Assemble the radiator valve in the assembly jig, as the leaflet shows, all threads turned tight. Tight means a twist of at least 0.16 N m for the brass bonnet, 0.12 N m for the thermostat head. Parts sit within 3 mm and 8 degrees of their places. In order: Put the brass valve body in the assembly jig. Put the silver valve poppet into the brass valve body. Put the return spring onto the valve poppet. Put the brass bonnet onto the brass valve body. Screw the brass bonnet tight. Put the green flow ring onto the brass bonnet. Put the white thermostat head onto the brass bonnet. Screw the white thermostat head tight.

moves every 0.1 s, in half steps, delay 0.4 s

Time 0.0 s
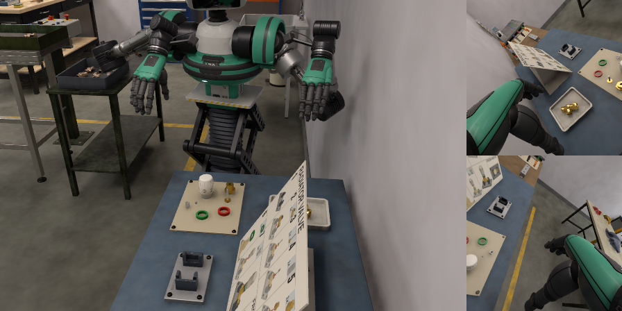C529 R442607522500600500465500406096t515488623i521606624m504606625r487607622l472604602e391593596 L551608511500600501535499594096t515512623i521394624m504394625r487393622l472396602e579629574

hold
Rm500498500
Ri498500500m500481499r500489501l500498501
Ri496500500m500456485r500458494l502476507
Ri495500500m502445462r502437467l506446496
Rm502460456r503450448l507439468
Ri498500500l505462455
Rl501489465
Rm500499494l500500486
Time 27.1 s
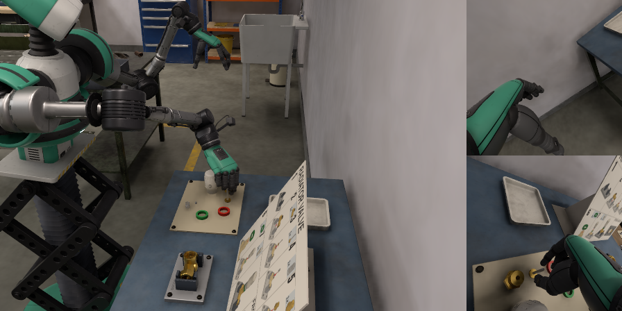C529 R495669502500600500564500423009t515530625i515563626m506544575r490540566l479539560e438586455 L478608613499600500401499511096t515512623i521394624m504394625r487393622l472396602e410629626

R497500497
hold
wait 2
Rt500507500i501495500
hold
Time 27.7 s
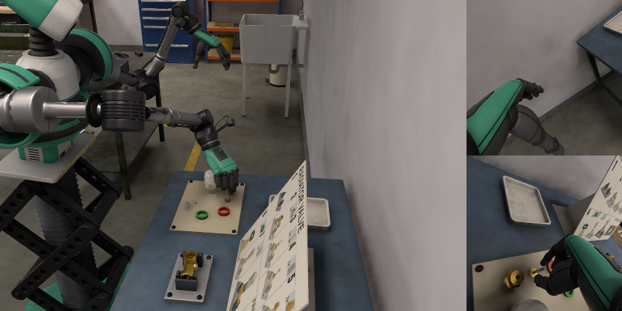C529 R494669502500600500564500423009t515530625i515563626m507544575r490540566l479539560e438586455 L478608613499600500401499511096t515512623i521394624m504394625r487393622l472396602e411629626

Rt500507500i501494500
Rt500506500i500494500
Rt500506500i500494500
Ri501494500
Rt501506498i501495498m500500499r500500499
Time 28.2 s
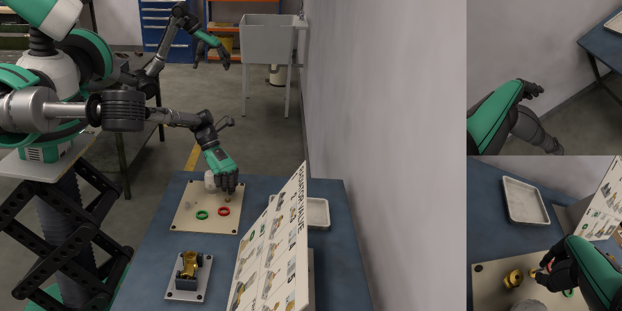C529 R494669502500600500564500423001t515535625i516559626m506544575r490540566l479539560e438586455 L478608613499600500401499511096t515512623i521394624m504394625r487393622l472396602e411629626

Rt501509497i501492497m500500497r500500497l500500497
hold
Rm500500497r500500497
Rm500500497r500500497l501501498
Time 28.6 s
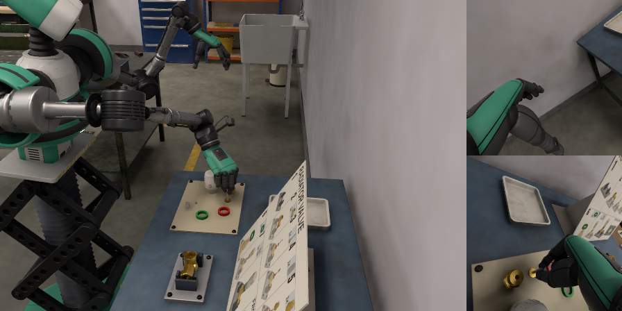C529 R494669502500600500564500423000t515538626i516556627m506544575r490540566l479539560e438586455 L478608613499600500401499511096t515512623i521394624m504394625r487393622l472396602e411629626

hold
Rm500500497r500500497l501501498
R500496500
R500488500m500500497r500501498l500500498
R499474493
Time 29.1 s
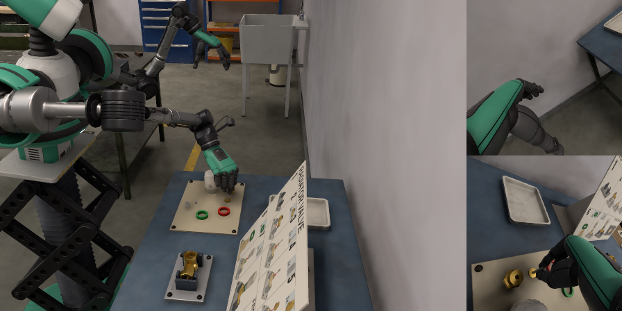C529 R494669502500600500564500423000t515539625i516556626m507544571r490540562l479540556e438586455 L478608613499600500401499511096t515512623i521394624m504394625r487393622l472396602e411629626

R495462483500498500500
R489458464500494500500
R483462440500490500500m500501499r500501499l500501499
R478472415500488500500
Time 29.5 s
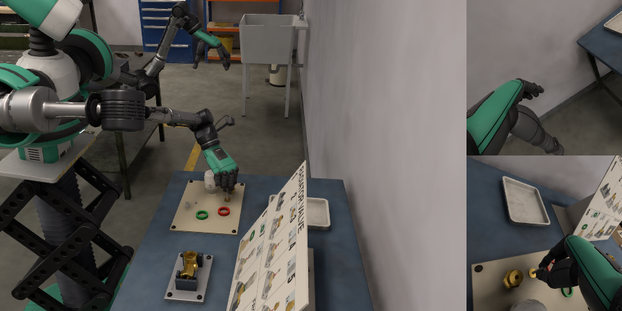C529 R494668502500600500564500423000t515539625i516556626m507544567r490540560l479540554e438586454 L478608613499600500401499511096t515512623i521394624m504394625r487393622l472396602e411629626

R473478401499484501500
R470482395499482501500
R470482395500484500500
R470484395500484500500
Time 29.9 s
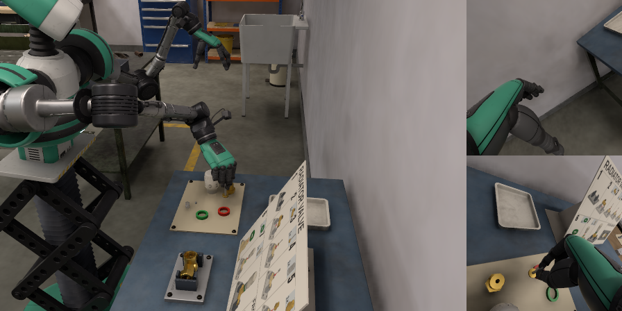C529 R492660494501600500567499426000t515539625i516556626m507544566r490541559l478541553e435579445 L478608613499600500401499511096t515512623i521394624m504394625r487393622l472396602e411629626

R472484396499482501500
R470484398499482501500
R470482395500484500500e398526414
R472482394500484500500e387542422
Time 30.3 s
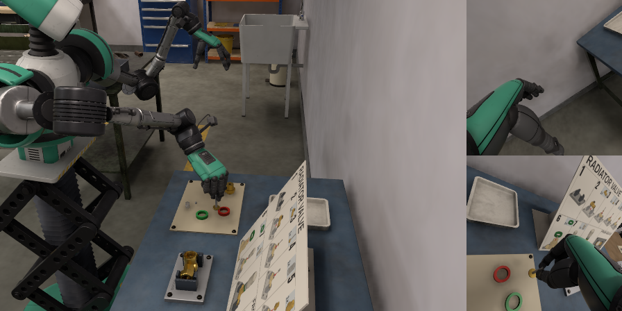C529 R486656472501600500576499435000t515539625i516556626m507545565r490542558l478541552e424574422 L478608613499600500401499511096t515512623i521394624m504394625r487393622l472396602e411629626

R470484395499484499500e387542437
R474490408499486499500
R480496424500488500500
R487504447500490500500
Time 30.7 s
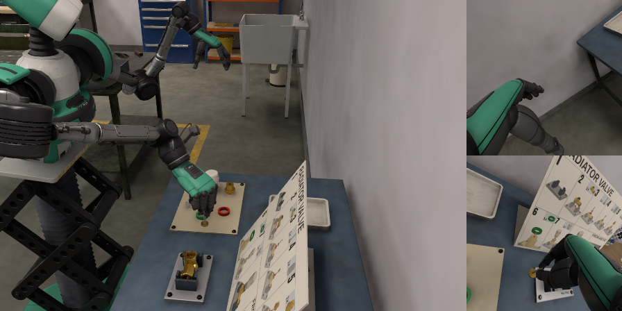C529 R480652449501600499584499445000t515539625i516556626m507545565r490542558l478541552e404575403 L478608613499600500401499511096t515512623i521394624m504394625r487393622l472396602e410629626

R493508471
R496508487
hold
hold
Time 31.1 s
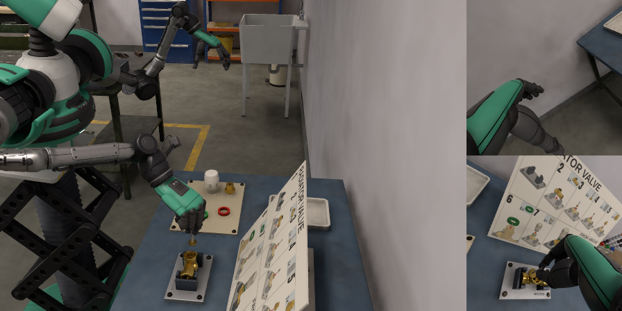C529 R474650429502600499589498455000t515539625i516556626m507545565r490542558l478541552e382583393 L478608613499600500401499511096t515512623i521394624m504394625r487393622l472396602e411629626

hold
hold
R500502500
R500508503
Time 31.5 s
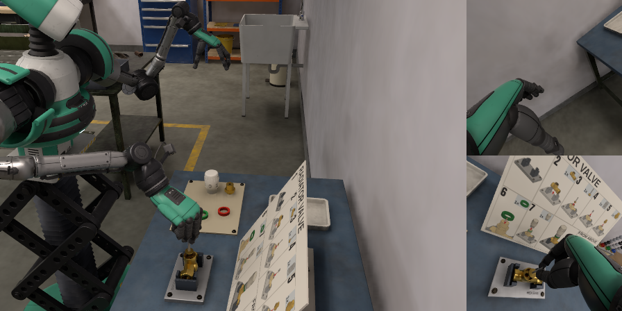C529 R473651425502600499590498457000t515539625i516556626m507545565r490542558l478541552e378585392 L478608613499600500401499511096t515512623i521394624m504394625r487393622l472396602e411629626

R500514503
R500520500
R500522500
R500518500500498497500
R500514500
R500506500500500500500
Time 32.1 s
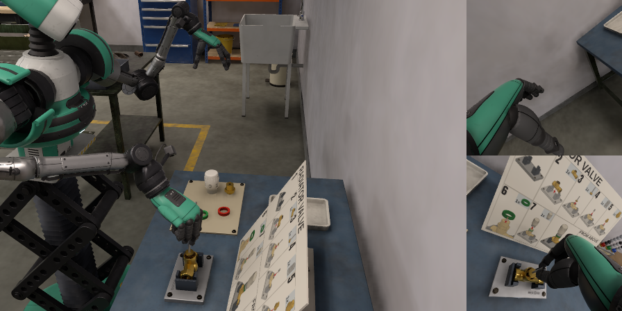C529 R473653425502600499590498457000t515539625i516556626m507545565r490542558l478541552e379585392 L478608613499600500401499511096t515512623i521394624m504394625r487393622l472396602e411629626

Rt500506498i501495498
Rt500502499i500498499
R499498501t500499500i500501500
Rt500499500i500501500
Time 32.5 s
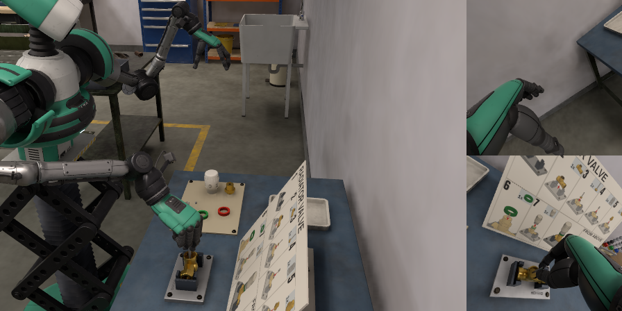C529 R473657425503600499591497458000t515539625i516556626m507545565r490542558l478541552e379586392 L478608613499600500401499511096t515512623i521394624m504394625r487393622l472396602e411629626

Rt501498500i500502500
Rt500497500i499502500
Rt500494500i499505500m500500501r500500501l500499501
Rt500490500i499509500m500500502r500498503
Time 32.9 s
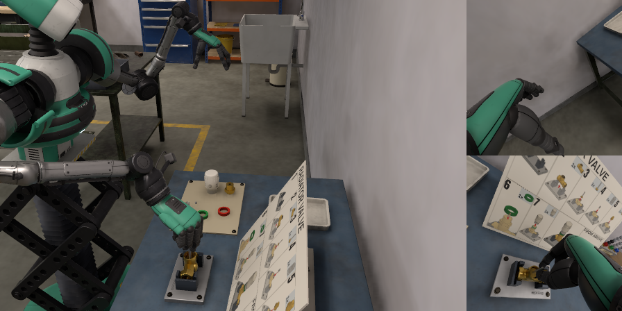C529 R473657425503600499590497457000t515538625i516557626m507545565r490542558l478541552e380586392 L478608613499600500401499511096t515512623i521394624m504394625r487393622l472396602e411629626

R500498500t500491499m500497505r500497504l501498503
R500492500m500498505l501498503
R500482500m500499504r500500502l501498503
R500470500r500500502l500500502
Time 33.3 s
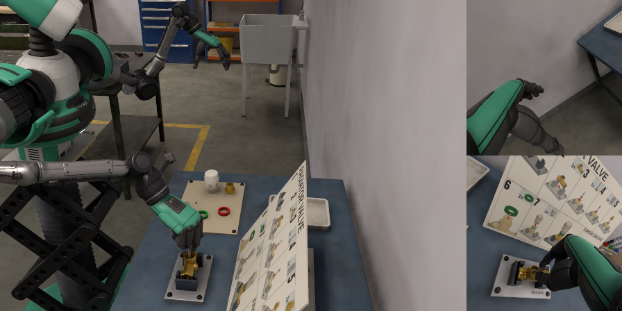C529 R473657425503600499590497457002t515535625i516559626m507545566r490542558l478541553e380586392 L478608613499600500401499511096t515512623i521394624m504394625r487393622l472396602e411629626

R499464499i500500499m500500502r500500502l500500502
R500468500r500500502
R500478500m499501502l500500502
R500488500r500501501
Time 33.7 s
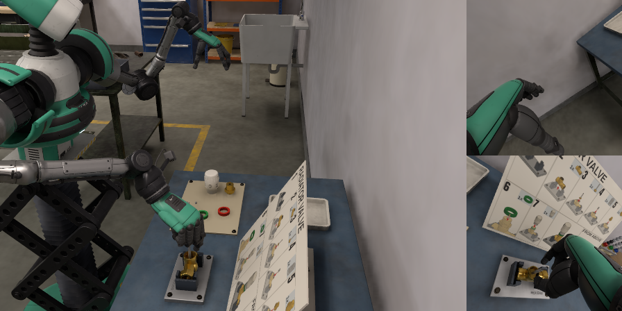C529 R473655425503600499590497457013t515526624i515567626m507543571r490539562l479538556e379586392 L478608613499600500401499511096t515512623i521394624m504394625r487393622l472396602e411629626

Rr500501501
hold
hold
Rt500499501i500502501m500500501
